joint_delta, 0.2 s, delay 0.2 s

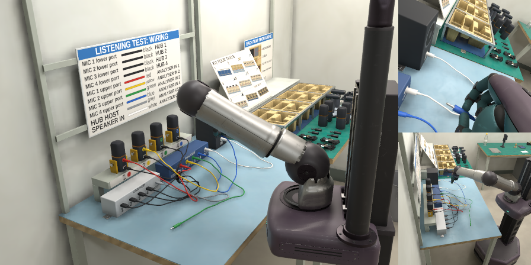R joints -1 60 -72 92 37 40 55, 402 -456 136, 17 -10 -98, -50 -86 0, 0, tips 18 37 105, 19 54 108, 6 45 63, -10 42 56, -22 42 51. Torso joints 625. Base. Camera 62 1009 729, 26 -90 -35, -96 -27 -4

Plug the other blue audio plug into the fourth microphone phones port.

R522468572447520435425500t502515491i503484489m500500500r500500500l501499501 B500500500
